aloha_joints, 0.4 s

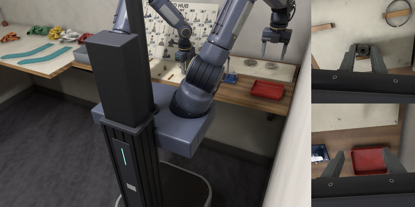R joints -5 27 -28 89 -7 60 -16, 474 -368 980, 0 0 -100, 0 -100 0, 72. L joints -23 44 3 110 -33 39 130, 397 34 864, 1 0 -100, 97 -26 1, 27. Torso joints 519. Base. Camera -661 -476 1501, 67 46 -58, 51 -86 -9
[-0.408, 0.777, 0.056, 1.921, -0.581, 0.681, 2.261, 0.25, -0.089, 0.466, -0.490, 1.555, -0.131, 1.052, -0.284, 0.65, 0.519, 0.000, 0.000, 0.000]

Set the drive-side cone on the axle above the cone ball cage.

[-0.408, 0.775, 0.059, 1.918, -0.579, 0.689, 2.258, 0.00, -0.090, 0.464, -0.490, 1.556, -0.131, 1.051, -0.284, 0.65, 0.519, 0.000, 0.000, 0.000]
